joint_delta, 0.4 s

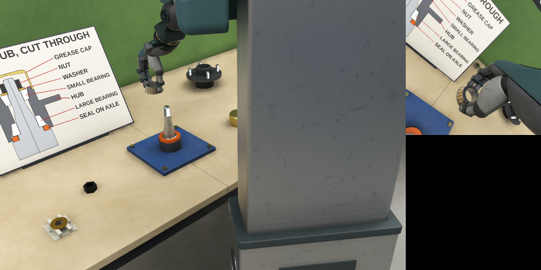R joints -35 68 117 -42 0, 422 272 150, 1 1 -100, 82 57 1, 38, tips 15 19 124, 24 71 125, 6 72 125. Torso joints 936. Base. Camera -648 213 599, 86 -5 -50, -9 -99 -5

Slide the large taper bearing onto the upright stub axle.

R458467655382501485t502520496i499492498m500490497 B500500500
